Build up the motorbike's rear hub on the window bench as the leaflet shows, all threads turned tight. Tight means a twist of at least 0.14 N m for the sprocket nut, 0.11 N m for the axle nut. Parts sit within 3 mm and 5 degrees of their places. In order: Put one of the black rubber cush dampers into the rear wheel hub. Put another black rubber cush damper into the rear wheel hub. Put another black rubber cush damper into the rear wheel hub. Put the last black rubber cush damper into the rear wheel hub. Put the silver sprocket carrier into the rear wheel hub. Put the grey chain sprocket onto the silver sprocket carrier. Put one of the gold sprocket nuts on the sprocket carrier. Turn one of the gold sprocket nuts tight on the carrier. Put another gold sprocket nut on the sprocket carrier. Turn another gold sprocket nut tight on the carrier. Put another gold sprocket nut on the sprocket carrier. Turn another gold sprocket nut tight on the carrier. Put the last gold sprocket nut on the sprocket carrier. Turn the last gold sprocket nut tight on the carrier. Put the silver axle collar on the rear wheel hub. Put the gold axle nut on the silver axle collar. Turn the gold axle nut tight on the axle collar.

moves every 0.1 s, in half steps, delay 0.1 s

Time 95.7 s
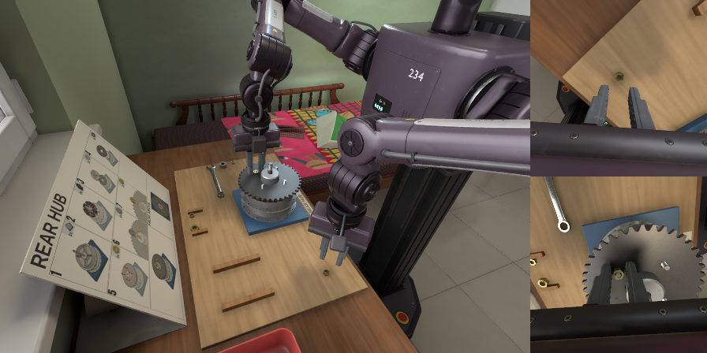C538 R491608396500600501591500541017e503512465 L533622339500600500410500545024e579522289

R498498498500390500500
R498498498500392500500e510478485
R498498498500392500500
R500500498500390500500
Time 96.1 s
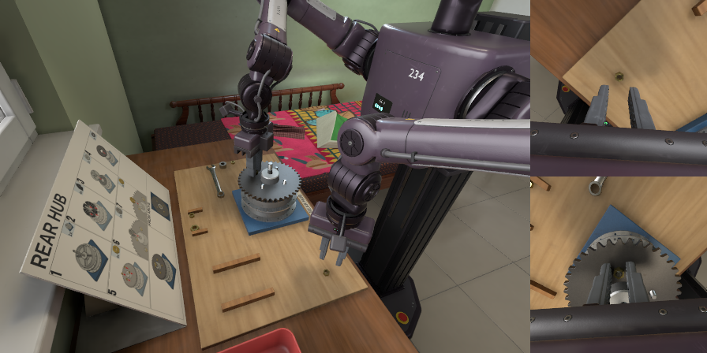C538 R491607396500600501530499595017e505507463 L533622338500600500410500545024e579522289

R501500496500390500489e514478484
R501498496500390500500
R504498498500398500500
R504498500500440500500
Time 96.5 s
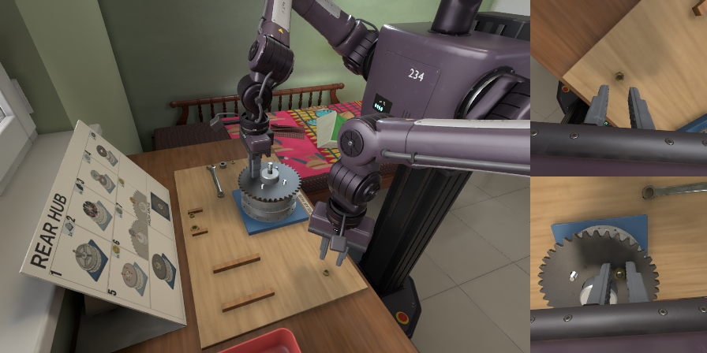C538 R491608394499600501451499587017e508503460 L533622338500600500410500545024e579522289

R502498502500480500500
R502498502
hold
hold
hold
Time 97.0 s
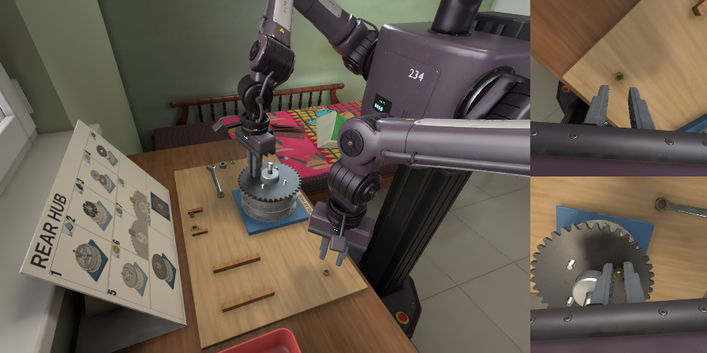C538 R491607395499600501443499582012e508502460 L533622339500600500410500545024e579522289

hold
hold
R502498500
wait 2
R500498502498546500500e494508503
R500498502498594500500
R500498504500608500500
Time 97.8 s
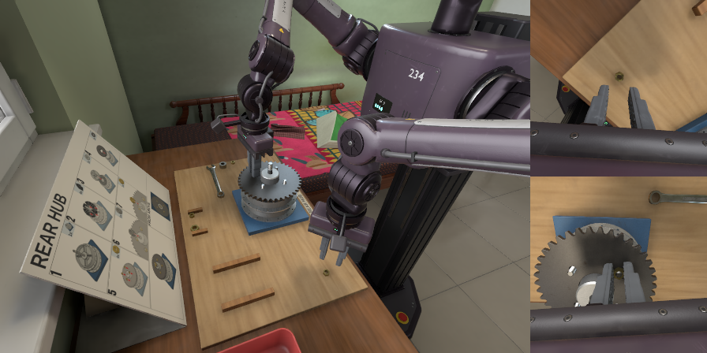C538 R491608395499600501475499597012e507504461 L533622339500600500410500545024e579522289

R503498506500608500500e485524512
R503498506498610500500
R503498506500610500500
R505498505500608500500e489520505
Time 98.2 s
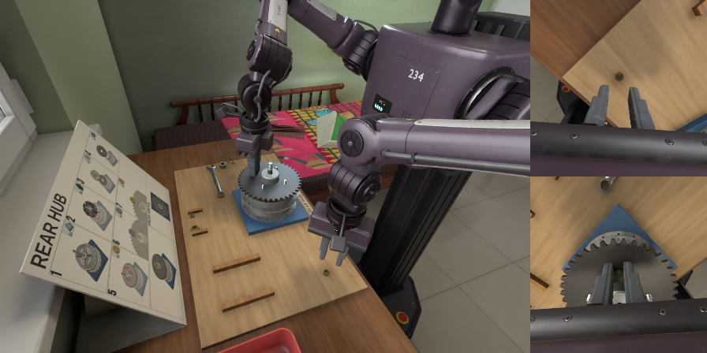C538 R491608396500600501555500583012e504510464 L533622339500600500410500545024e579522289

R505498505500608500510
R507498505500610500506
R506498503500594500500
R502498502500516500500e500500496
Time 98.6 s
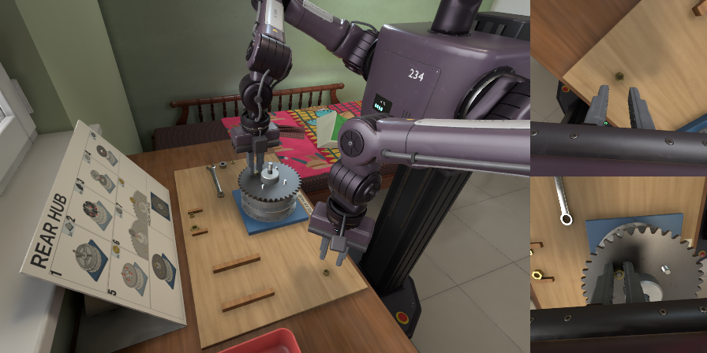C538 R491608396500600500598500520012e501515466 L533622338500600500410500545024e579522289

R500498500500434500500
R500498500500398500500
R498498500500390500500e510478487
R498498498500390500500
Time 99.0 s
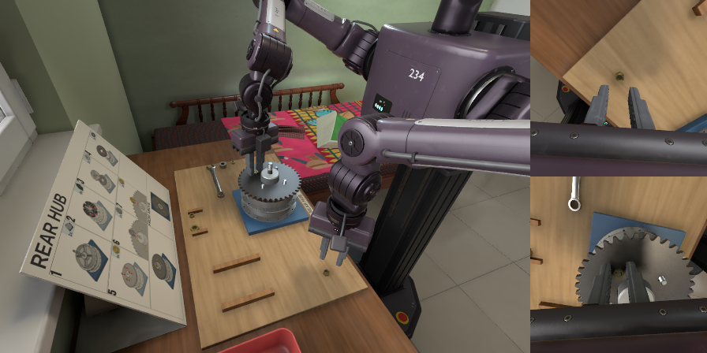C538 R491607396500600500566500575018e504510464 L533622338500600500410500545024e579522289

R500498498500392500500
R500500498500390500500e514478482
R501500496500390500488
R503498496500392500500
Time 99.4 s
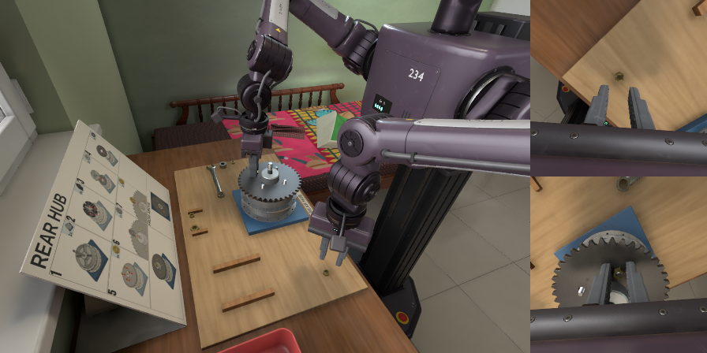C538 R491608395500600500488500599018e507505461 L533622338500600500410500545024e579522289

R504498498500408500500
R500498502500484500500e503494494
R500498504498566500500
R501498506500604500500
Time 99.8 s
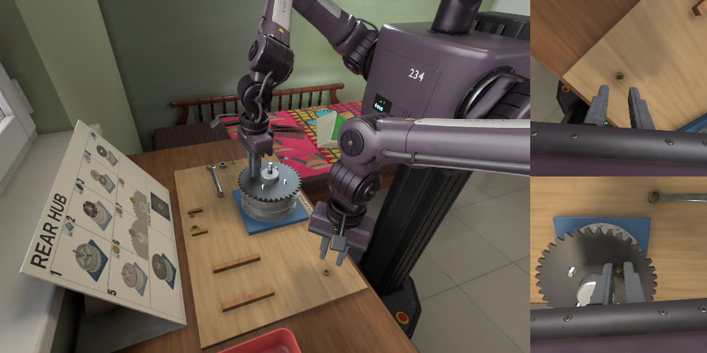C538 R491607395500600500475499597012e507504461 L533622339500600500410500545024e579522289

R501498506500610500500e485524510
R503498506500610500500
R503498506500608502500
R505498505500608502500e487524510
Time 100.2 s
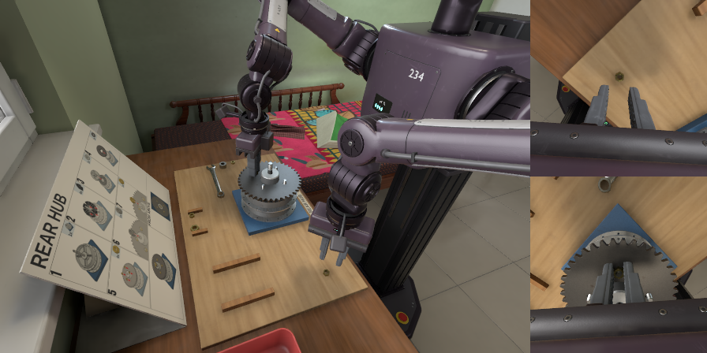C538 R491607395500600501555500583012e504510464 L533622338500600500410500545024e579522289

R505498505498608500510
R507498505498610500506e491520505
R506498503500594500500
R502498502500516500500
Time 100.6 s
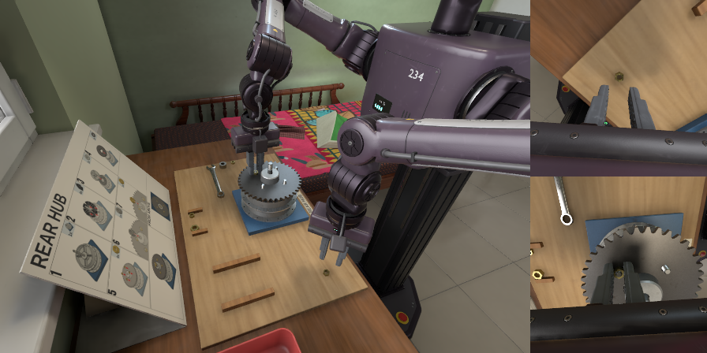C538 R491607396500600500598500519012e502514466 L533622339500600500410500545024e579522289

R500498500500434500500
R498500500500396500500e508480487
R498500498500390500500
R498498498500390500500
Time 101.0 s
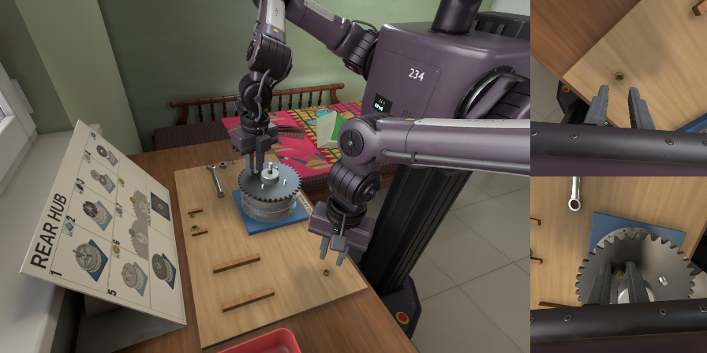C538 R491608396499600500566500575018e503510464 L533622339500600500410500545024e579522289

R500498498500390500500e514478482
R502498498500392500500
R502498498500392500488
R502498498500390500500e514476480
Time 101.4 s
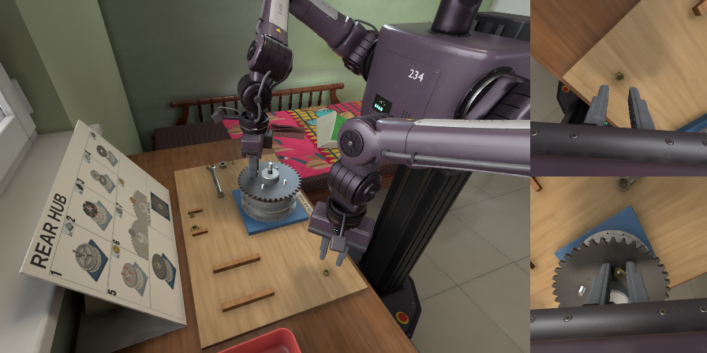C538 R491607395500600500488500599018e506506462 L533622338500600500410500545024e579522289

R502500498500400500500
R504498500500438500500
R502498502
hold
